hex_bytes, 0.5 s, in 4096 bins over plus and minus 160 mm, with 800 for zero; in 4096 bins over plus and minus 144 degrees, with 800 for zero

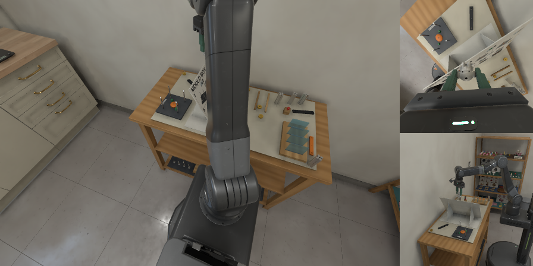R 32 377 712, 1 100 0, 77 -1 64, 42. Base. Camera 728, 0 82 57, 100 0 0

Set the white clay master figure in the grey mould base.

ACD34CBA98027FF70EB4F800800800
